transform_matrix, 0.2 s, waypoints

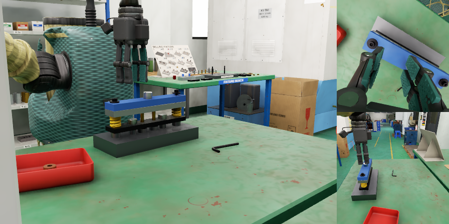R 586 -122 1042, 1 0 -100, -29 96 0, 44. Base. Camera 1378 -571 1125, -80 57 -19, 58 81 0
matrix: -0.957 -0.291 0.006 0.586 -0.291 0.957 -0.003 -0.122 -0.005 -0.004 -1.000 1.042; gripper: 0.044
base: 0.000 0.000 0.000

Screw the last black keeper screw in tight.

matrix: -0.750 -0.661 0.005 0.585 -0.661 0.750 -0.005 -0.106 -0.001 -0.007 -1.000 1.043
